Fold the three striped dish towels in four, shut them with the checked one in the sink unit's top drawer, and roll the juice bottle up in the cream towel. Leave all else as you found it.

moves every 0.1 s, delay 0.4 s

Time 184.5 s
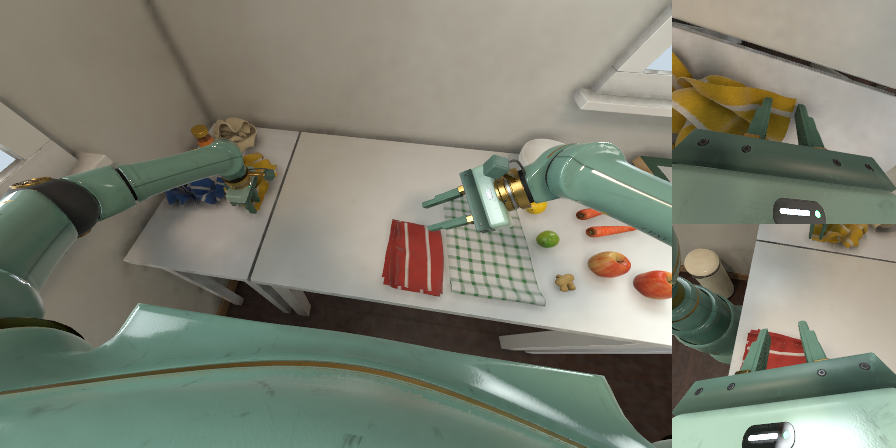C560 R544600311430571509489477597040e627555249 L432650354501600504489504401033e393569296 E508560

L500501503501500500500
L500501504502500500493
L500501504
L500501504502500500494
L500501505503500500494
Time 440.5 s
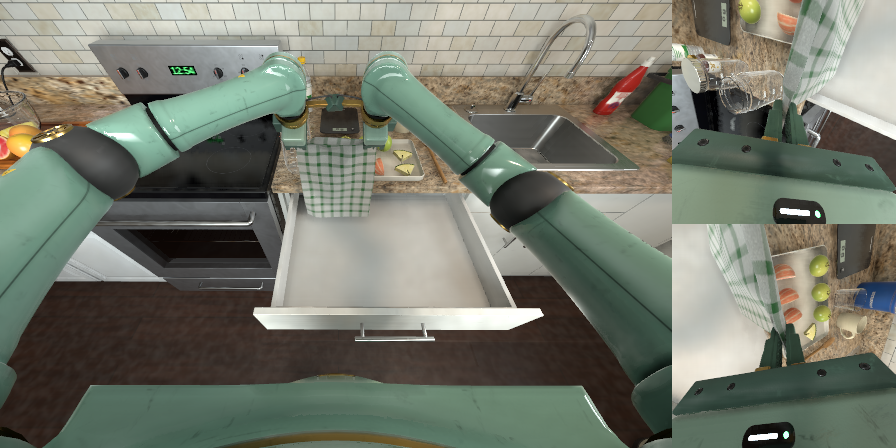C552 R518584383500584554501446584007e567560305 L475584384501584554499554416007e420545308 E500552

hold
hold
hold
hold
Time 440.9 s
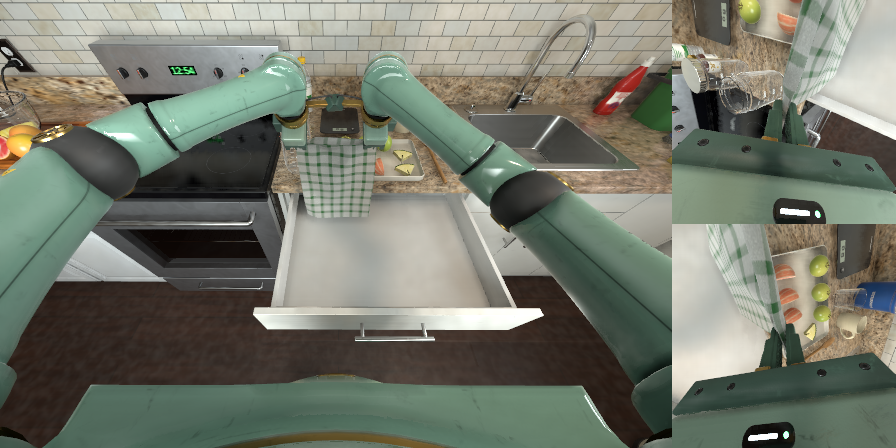C552 R518584383500584554501446584007e567560305 L475584384501584554499554416007e420545308 E500552

hold
hold
hold
hold
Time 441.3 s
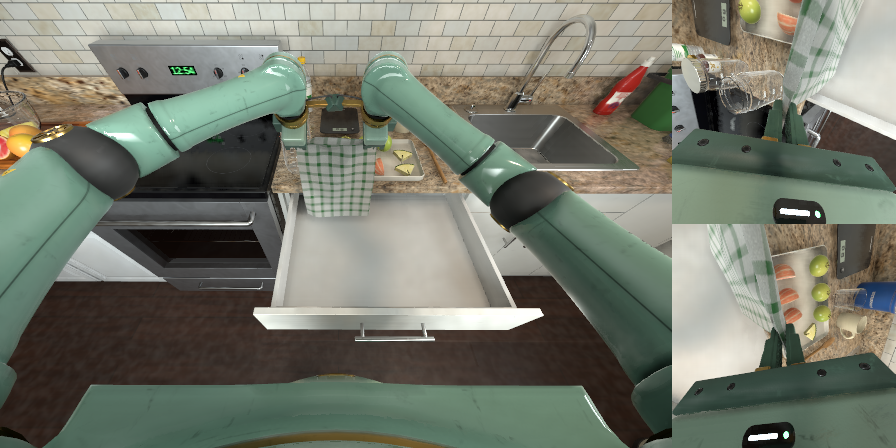C552 R518584383500584554501446584007e567560305 L475584384501584554499554416007e420545308 E500552

hold
hold
hold
hold
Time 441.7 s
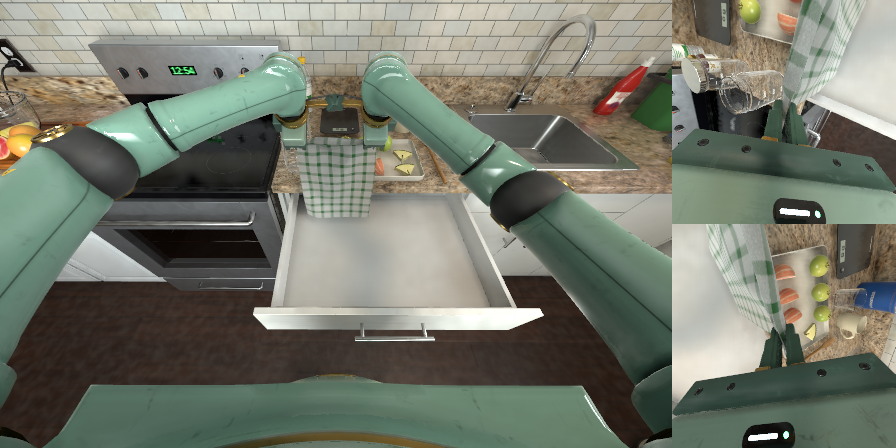C552 R518584383500584554501446584007e567560305 L475584384501584554499554416007e420545308 E500552

hold
R501508497 L499508497
R501518494499500500500 L499517495
R501522492 L499522493499500500500
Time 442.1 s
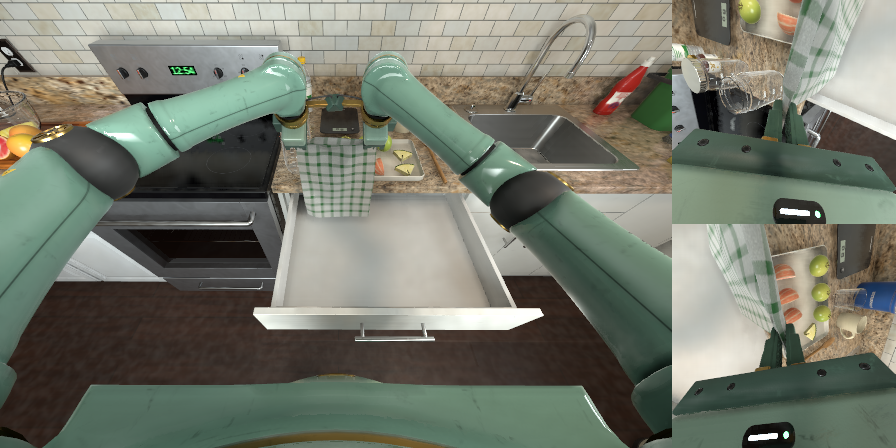C552 R518584383500584554501446584007e567560305 L475584384501584554499554416007e420545308 E500552

R501520492499500500500 L499521491
R501520489498500499500 L499520489498500500500
R500519487497500499500 L499519487497499500500
R500518485497501500500 L499518485497499500500
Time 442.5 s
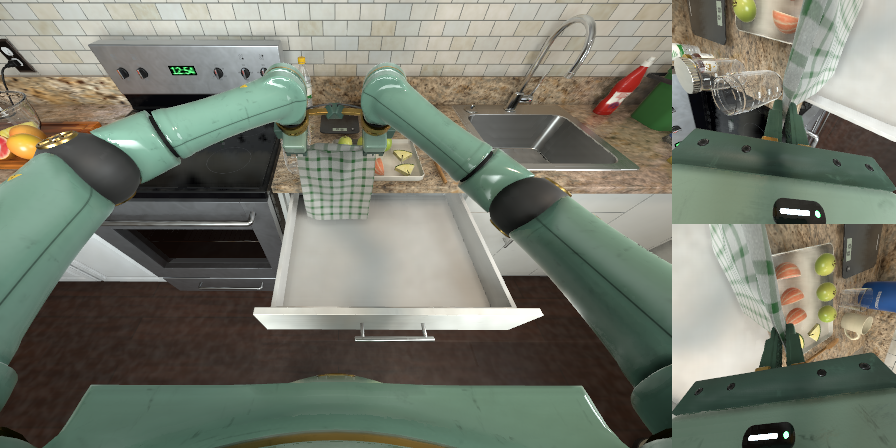C552 R518588382500584554501446584007e568562304 L475588383501584554499554416007e419547308 E500552

R501517484497501500500 L499518484497500500500
R501518483497500500500 L500518483497500500500
R501519482497500500500 L499519482496500500500
R501520480496500500500 L499520480496500501500
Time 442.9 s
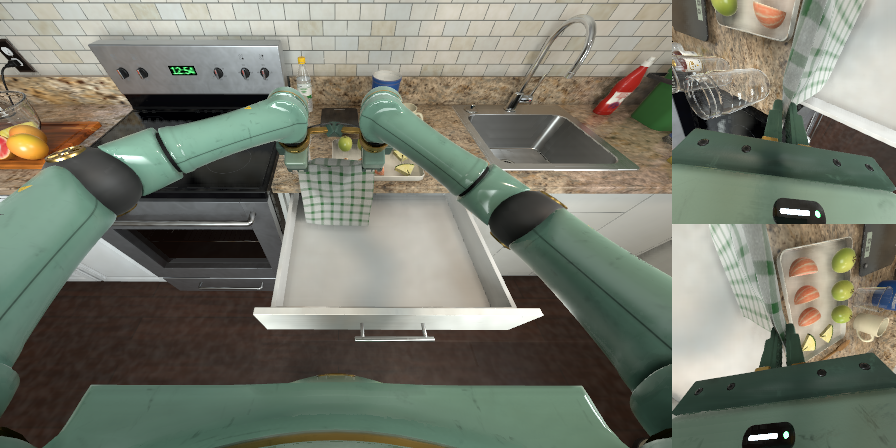C552 R518598377501586551501449586007e569567302 L475598378501586551499551414007e417551307 E500552

R501521479495500500500 L499521479496500501500
R500522478495500500500 L499522477495500500500
R500523476495500499500 L499523476495500500500
R501523476495500499500 L499523476495500500500
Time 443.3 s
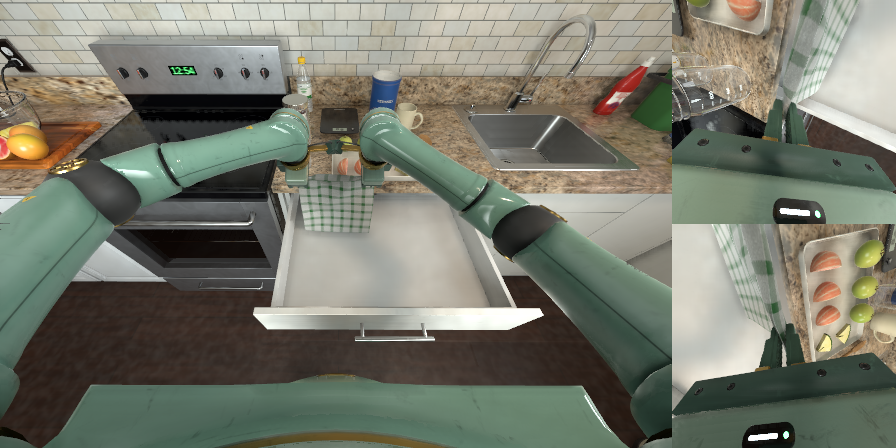C552 R518605371500588548501452588007e572572299 L475605372501588547499547412007e415555305 E500552

R501523476495500500500 L500523476495500500500
R501523476495500500500 L500523476495500500500
R501523476495500500500 L499523476495500500500
R500523476495500500500 L499523476495500500500
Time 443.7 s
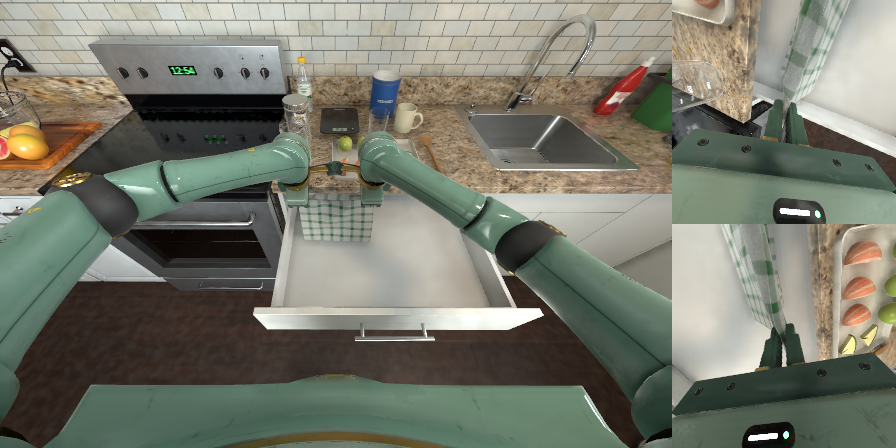C552 R518615361500591541501459591007e574577296 L475616361501591541499541409007e412559304 E500552

R500522477496500500500 L499521478495500501500
R501514485497500500500 L499514485
L500504495499500500500
hold
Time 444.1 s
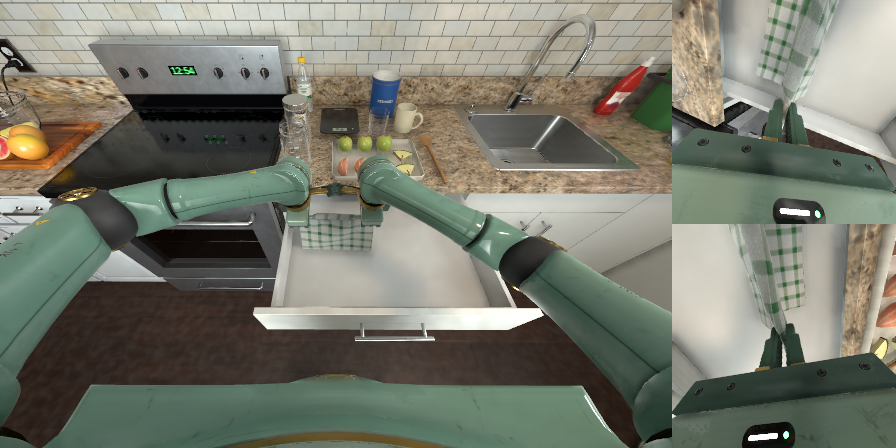C552 R518625351500594534501466594007e577582292 L475625351501594534499534406007e410564301 E500552

L499500500
hold
hold
hold
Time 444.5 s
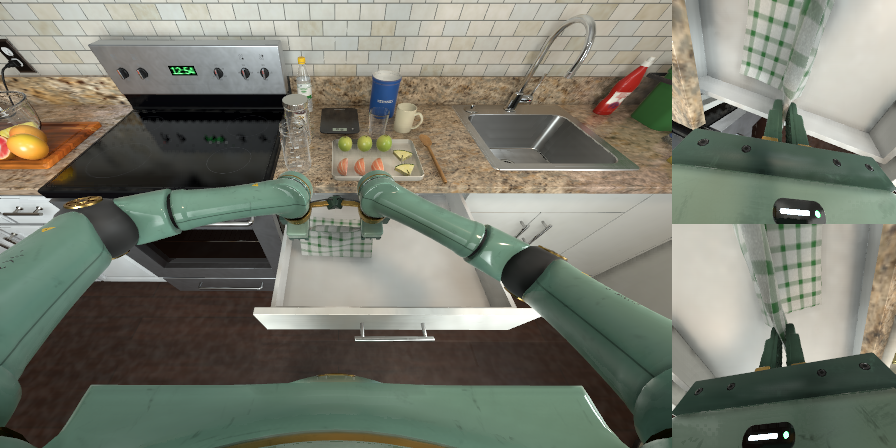C552 R518630346500595531501469595007e578585289 L475630346500595531499531405007e410567300 E500552

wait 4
R500507492497501499500 L499507492497500500500
R500516483494501499500 L499515483494500500500
R501520479493500500500 L499519479492500500500
R501519479493500500500 L500519479492500500500
R501519478492500500500 L500520479492500501500
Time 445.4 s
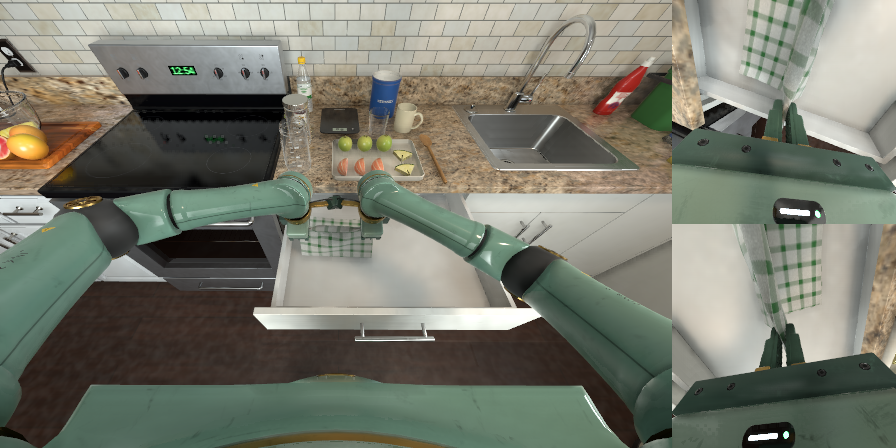C552 R518630346500595531501469595007e578585289 L475630346501595531499531405007e410567300 E500552

R501519479492500500500 L499519479493500501500
R501519479492500500500 L499519479493500500500
R501519479492500499500 L500519479492500500500
R501518480492500499500 L500518480492500500500
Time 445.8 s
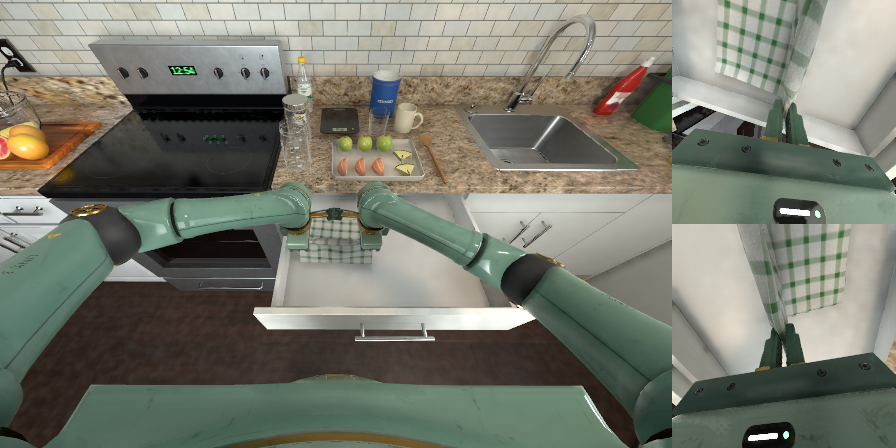C552 R518637339500597523501477597007e578588287 L475637340501597523499523403007e410570298 E500552

R501518481492500500500 L499518481492500500500
R500517483493500500500 L499517483493500500500
R501515485493500500500 L499515484493500500500
R501514485492500500500 L499514486493500501500
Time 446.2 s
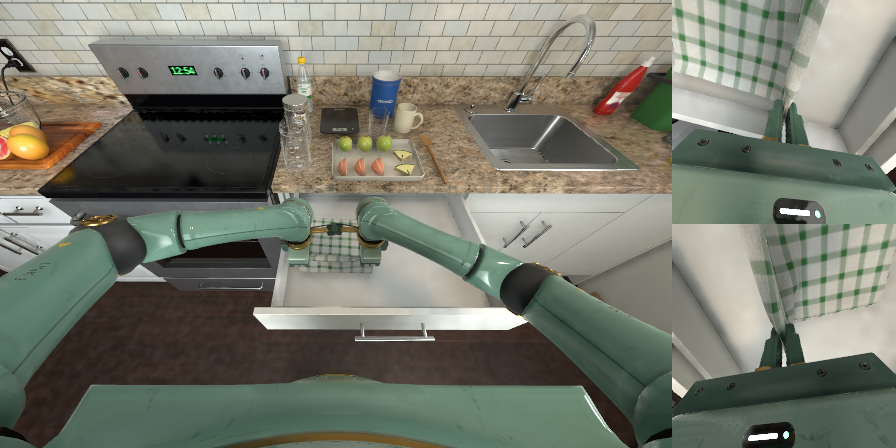C552 R517646329500599511501489599007e578591284 L475646330500599511499511401007e410574297 E500552

R501513487493500500500 L499513487492500501500
R500513488493500500500 L499513488492500500500
R501513488493500500500 L499512488493500500500
R501512487493500500500 L499512487493499500500
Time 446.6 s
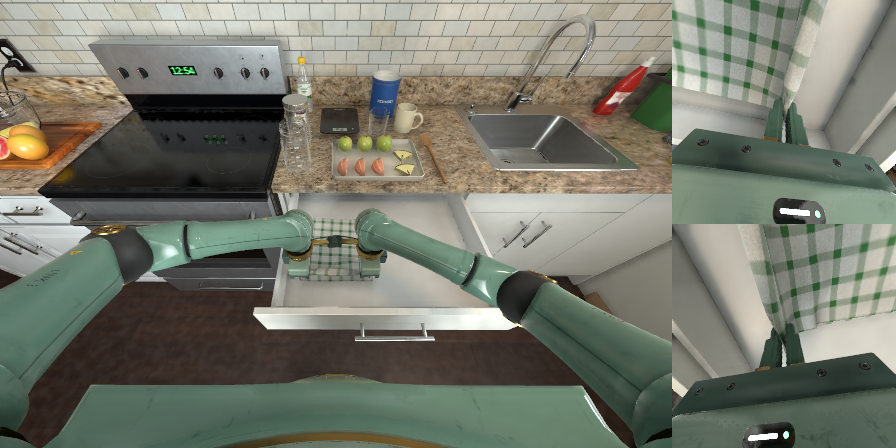C552 R517653323500600501501499600007e577594281 L475653323500600501498501400007e411578295 E500552

R501511488493500500500 L499512488494500500500
R501507493 L499507493496500500500
R500503497498500499500
hold
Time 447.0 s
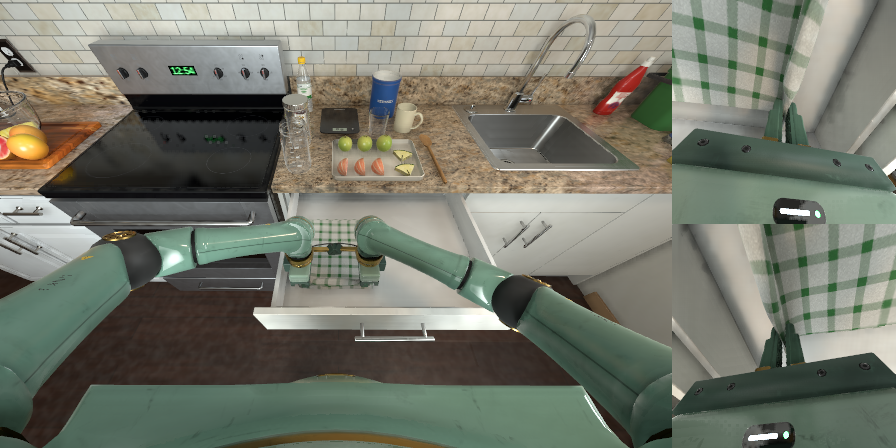C552 R517659317500599489501511599007e576595280 L475659317500599489498489401006e413580294 E500552

hold
L500501499
R502500500500500500504 L500501499500500501505
R501500499 L500501498499500501500
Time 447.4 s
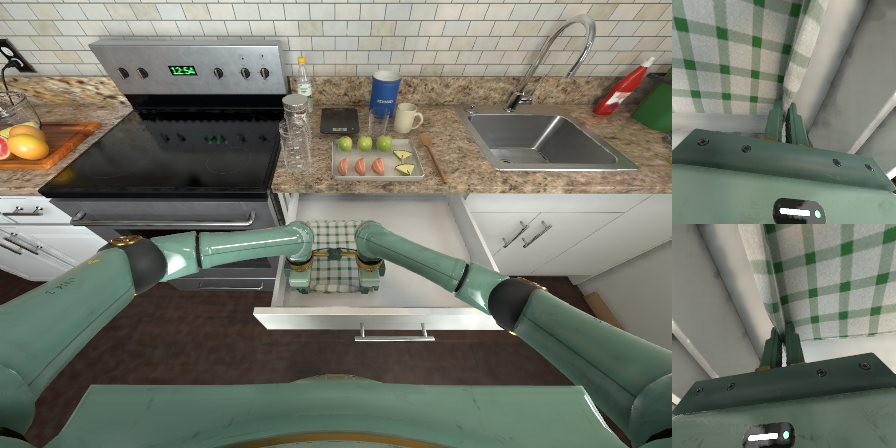C552 R517662314500599483501517599007e574596280 L475662314500599483499483401007e414582293 E500552

R500499497499500500511 L500500497498500500510
R500498496498500500500 L500498496
R500498496498500500511 L500498496499500500512
R500496496 L500496496498500500500
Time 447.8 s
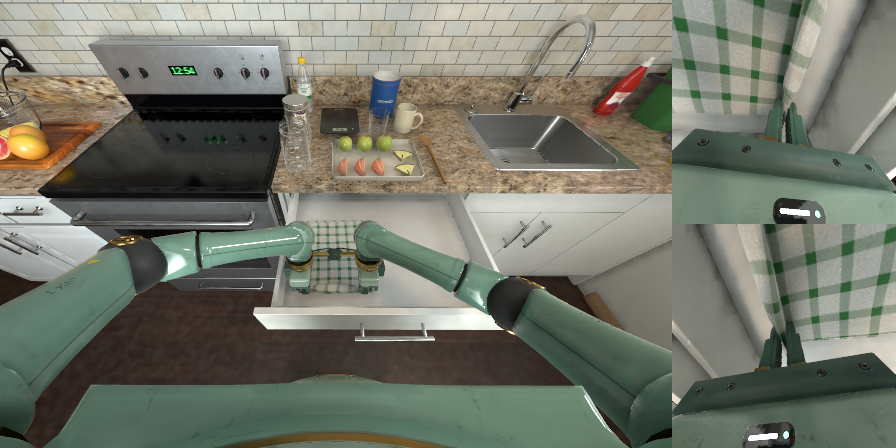C552 R517662313500598483501517598012e574596280 L475662314500599483499483401012e415582293 E500552

R500493497499500500500 L500492497
R499487499501500500500 L500487499501500500500
R499481500503500500504 L500482500504500500504
R500476502504500500500 L500476502504500500500
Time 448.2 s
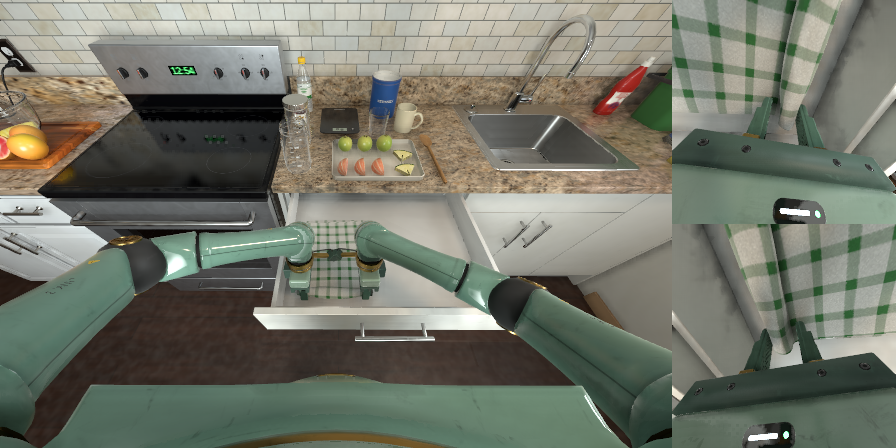C552 R518662312500598480501520598034e575596280 L474662313500598481499481402034e414582293 E500552

R500473503505500500500 L500472503504500500500
R500469505507500500500e508492505 L500469506506500500500
R500467507508500500500 L500467507508500500500
R500464508509500500500 L500464507509500500500
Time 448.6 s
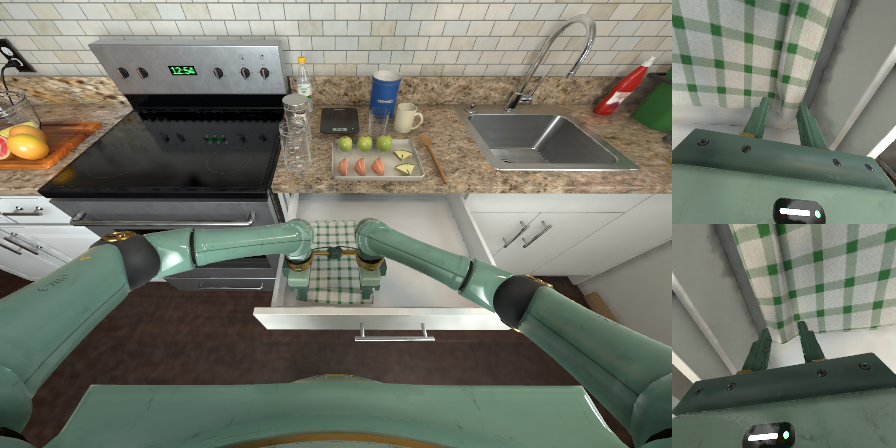C552 R517658311500598481501519598038e577595281 L474658312500598481499481402038e412579294 E500552

R500465508508500499503 L500465508509500500503
R500478505505500500500 L501478505
R500493502
hold
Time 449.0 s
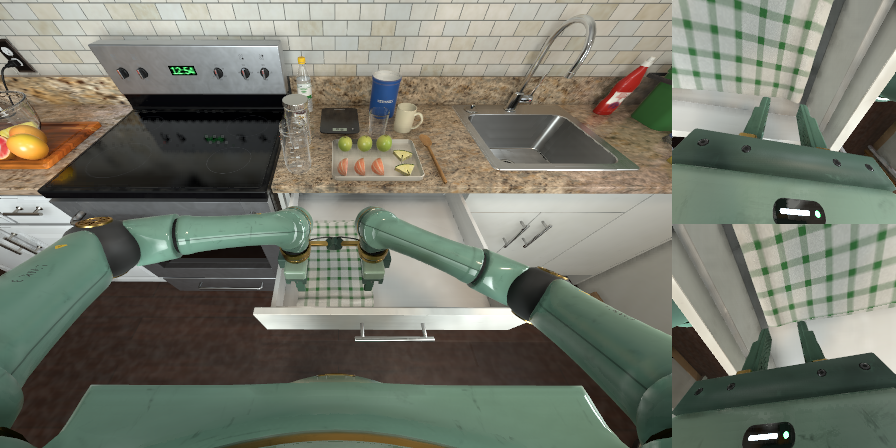C552 R517644314500600492501508600038e581591283 L474644314500600492499492400038e408573296 E500552

L500500500
hold
hold
hold
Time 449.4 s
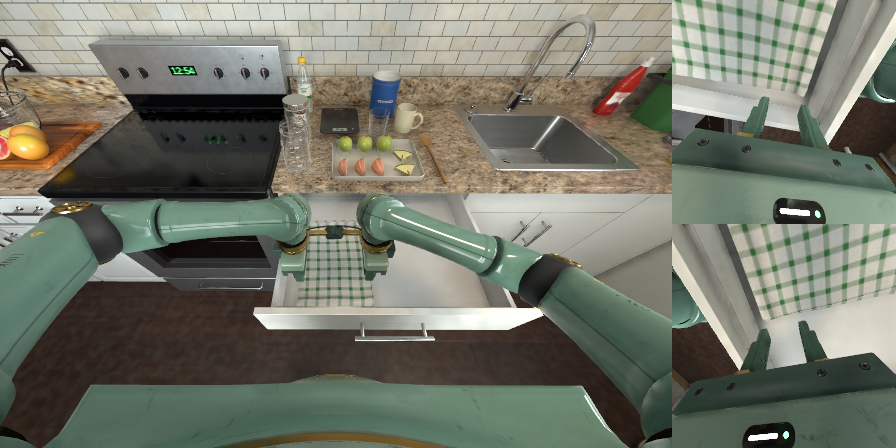C552 R518634316500600501501499600041e583587286 L475634316500600500499500400041e406567298 E500552

hold
R500500501 L500500500
hold
L500500500
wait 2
R507497509500493500503 L511497501501494500503
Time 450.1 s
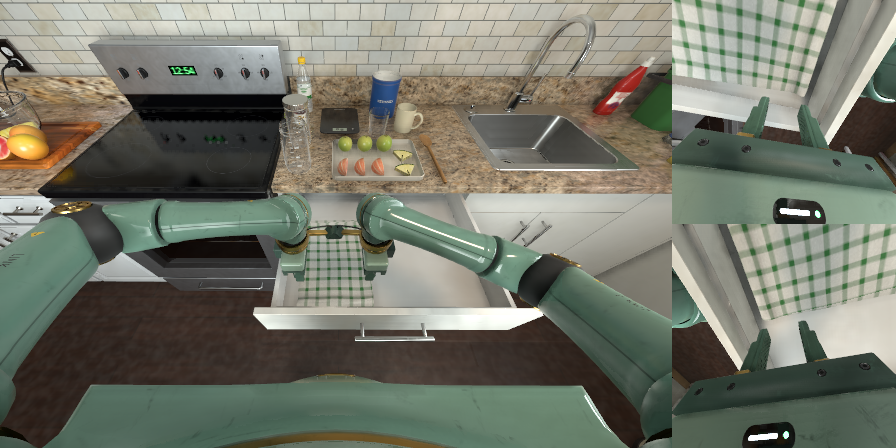C552 R517634316500600500501500600041e583587286 L475634317500600500499500400041e406567298 E500552

R515494519500487500505 L522494502501487500505
R519493523500485500500 L526493503500484501500
R518493523500485500503 L526493503500484501503
R517492522500484500500 L525492503500485500500
R517492522500484500503e502496502 L525493502500485499503
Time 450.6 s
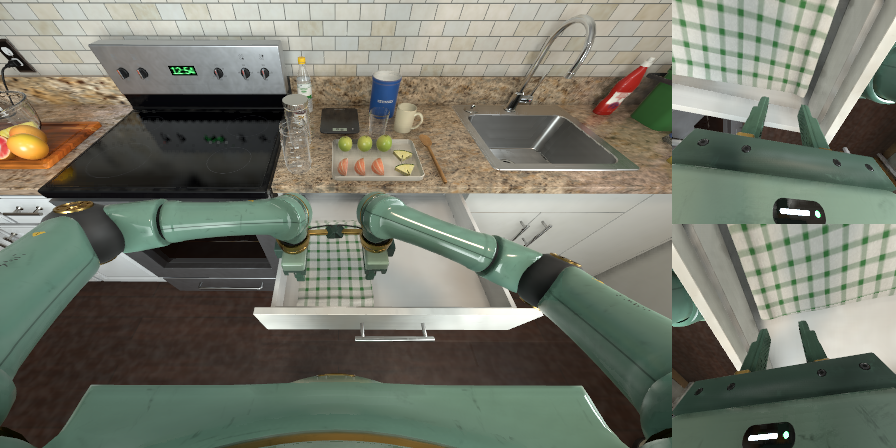C552 R519634318500600500497500600044e584586286 L476634317500600500502500400044e408567299 E500552

R517493522500485500500 L526493502500484500500
R517493522500485500503 L526493503500484500503
R518493523500485500500 L526492503500485500500
R517493522500484500503 L526492503500485500503
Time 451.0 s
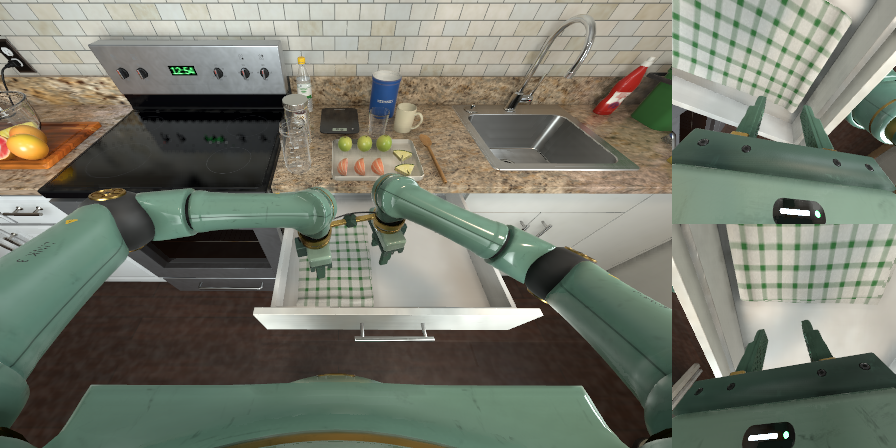C552 R526631328500600500474500597049e586583287 L487631318499600500526500403049e418565303 E500552

R517492522501484500500 L526493502501485499500
R516492521501486500500 L524493502501486499500
R510496512500491500500 L515495501500491500500
L505498500500497500500
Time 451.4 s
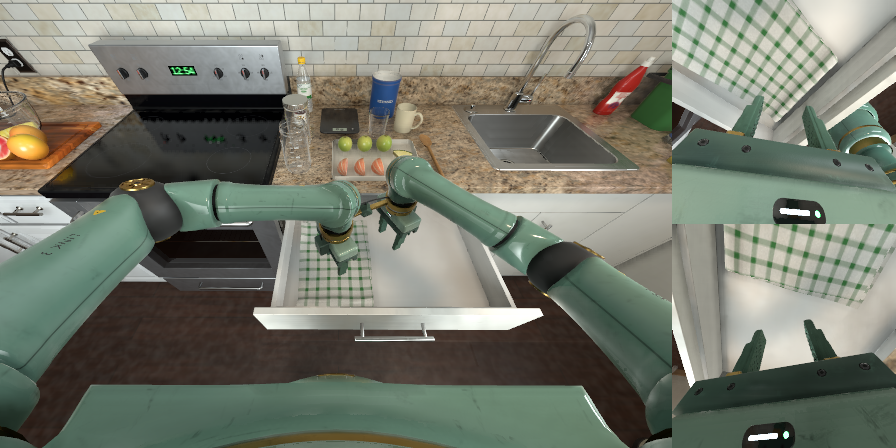C552 R534628338500600499453500588055e587581289 L498628319499600500547500412055e429563306 E500552

R500499500
hold
hold
hold
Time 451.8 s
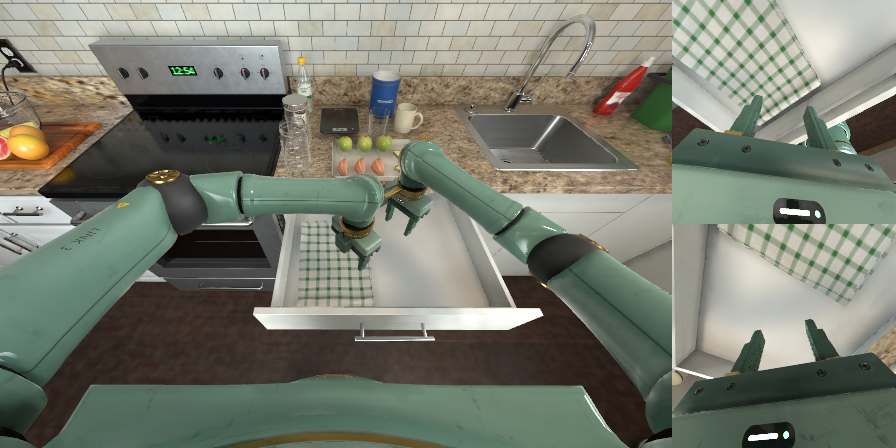C552 R540626346500600499436500577058e586578290 L508626320500600500563500423058e438561307 E500552

B500499498
B499496490
B497493480
B495489470
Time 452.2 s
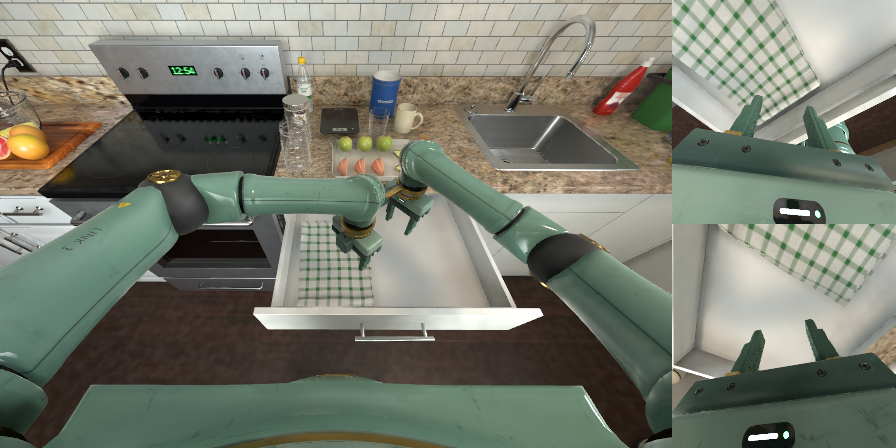C552 R540626346500600500436500577058e587578291 L508626320500600500564500423058e438561307 E500552

L501499499 B493484460
B491481451
B490479442
B489476434
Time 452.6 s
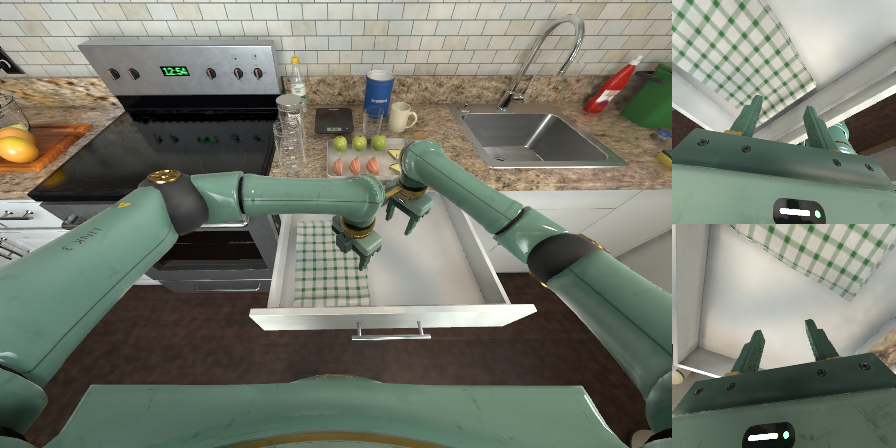C552 R541626346500600500436500577058e588578289 L508626320500600500564500423058e440561307 E500552

B488473429
B486471424
B486470421
B486470419
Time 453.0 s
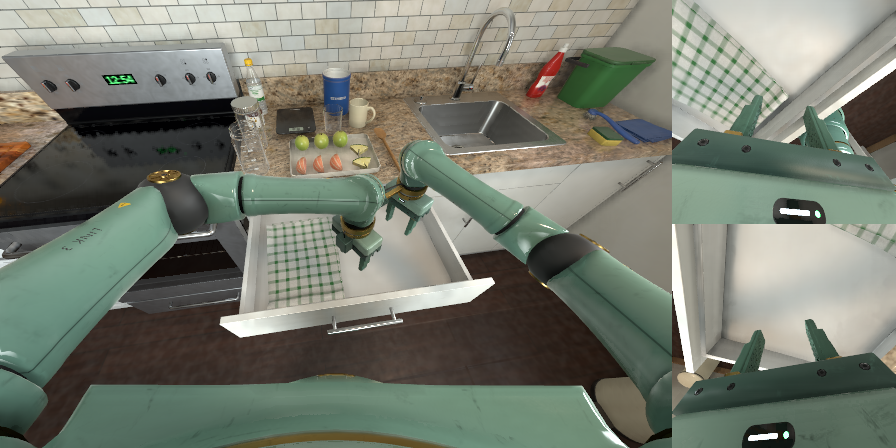C552 R540626346500600500436500577058e590578288 L508626320500600500564500423058e441561307 E500552

B486471420
B485471421
B486471424
B487473428
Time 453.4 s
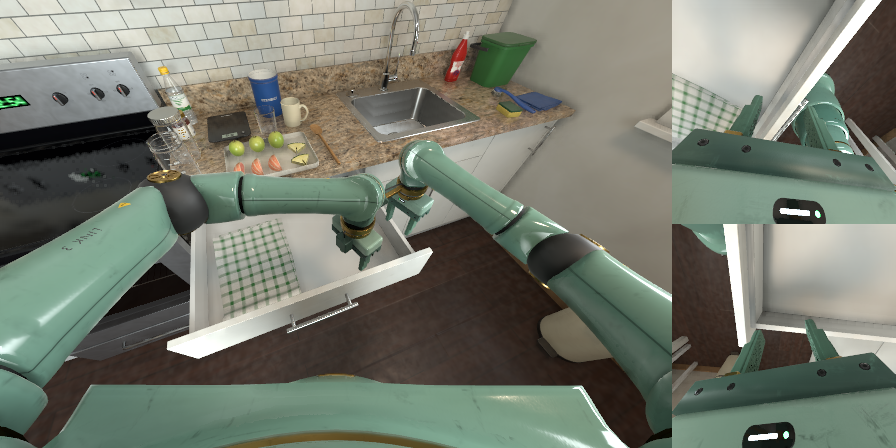C552 R540626346500600500436500577058e587578290 L508626320500600500564500423058e438561307 E500552

B488475433
B490478441
B492480448
B493484458
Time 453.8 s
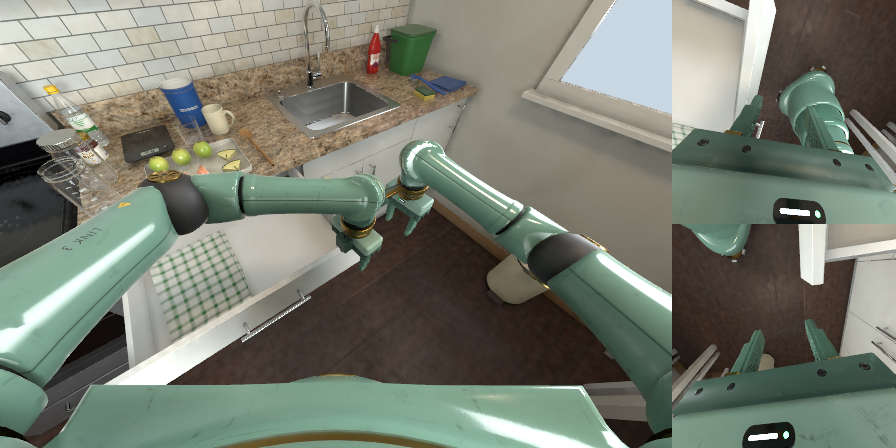C552 R540626346500600500436500577058e586578291 L508626320500600500564500423058e438561307 E500552

B495487467
B497491478
B498496489
B500498495
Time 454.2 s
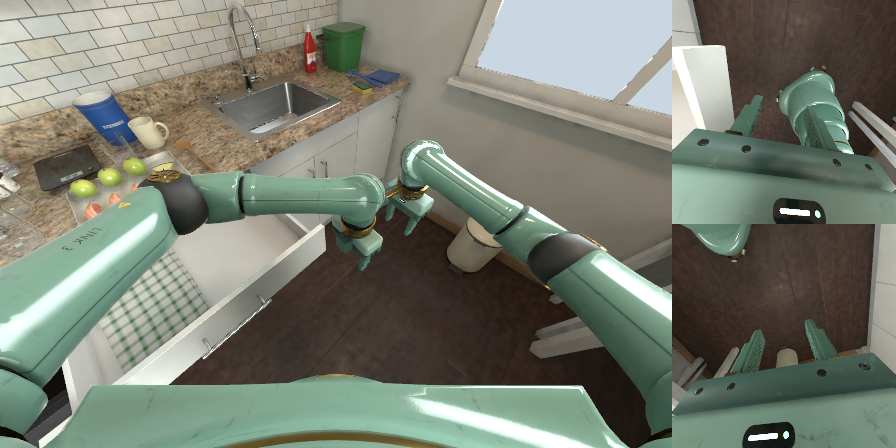C552 R540626346500600500436500577058e586578291 L508626320500600500564500423058e437561307 E500552

B502498494
B504496490
B506494484
B509492478
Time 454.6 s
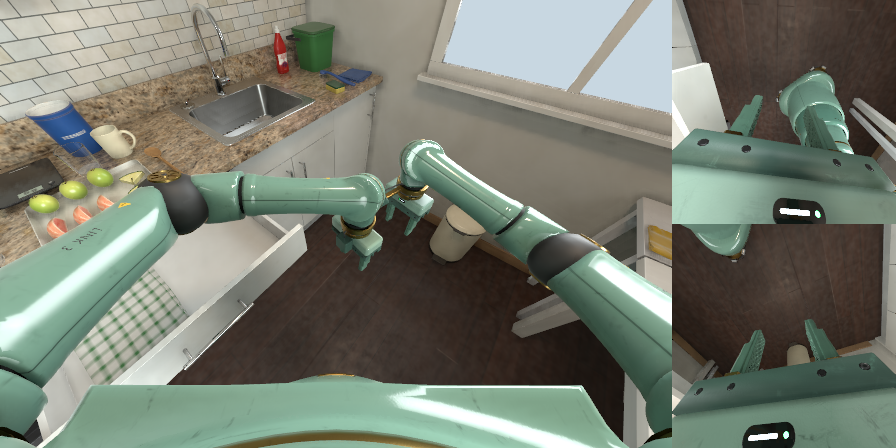C552 R540626346499600500436500577058e586578291 L508626320500600500564500423058e437561307 E500552

B511490473
B512488467
B514486461
B516484457
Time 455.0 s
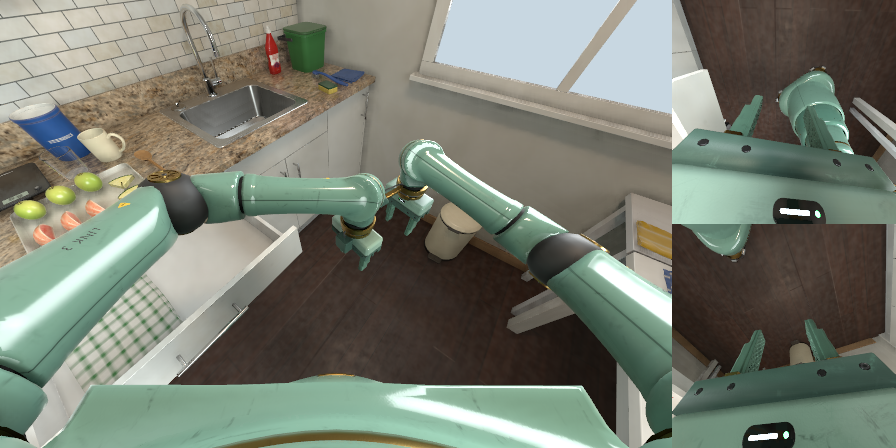C552 R540626346500600500436500577058e587578291 L508626320500600500564500423058e438561307 E500552

B518481453
B520479448
B520479445
B521477441
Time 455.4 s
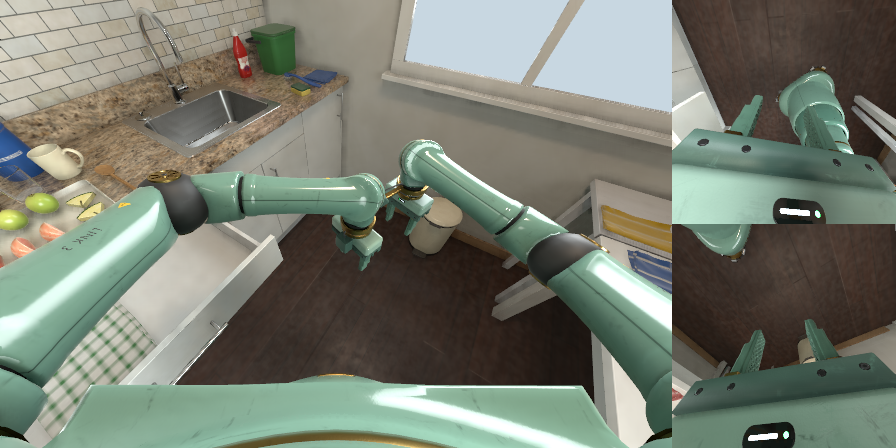C552 R540626346500600500436500577058e589578290 L508626320500600500564500423058e440561309 E500552

B523476437
B524475435
B525474433
B526472430
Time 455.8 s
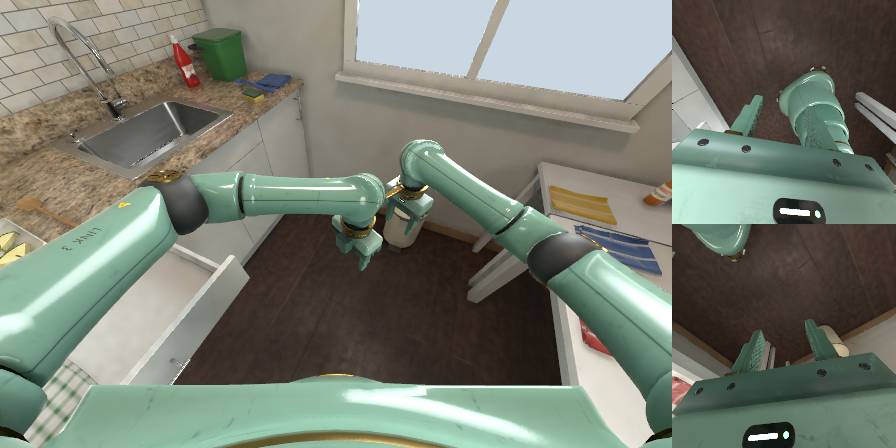C552 R540626346500600500436500577058e587578290 L508626320500600500564500423058e438561307 E500552

B526472429
B526472428
B526471427
B526471427
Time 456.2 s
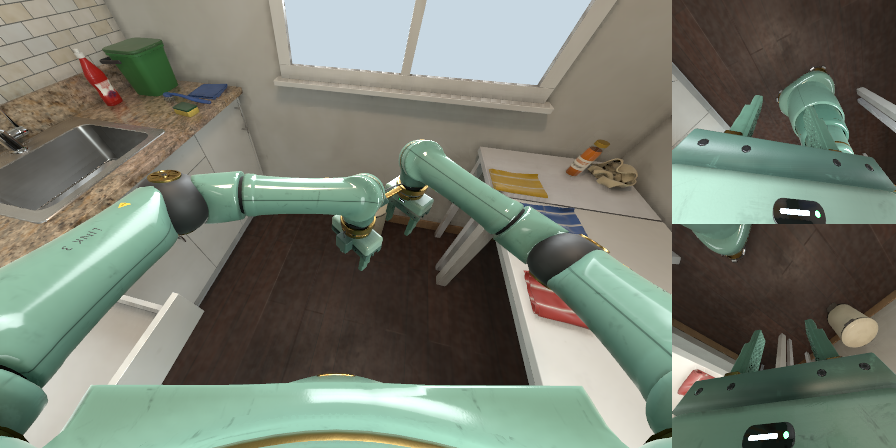C552 R540626346500600500436500577058e587578290 L508626320500600500564500423058e438561307 E500552

B526472428
B526472428
B526472428
B526473430
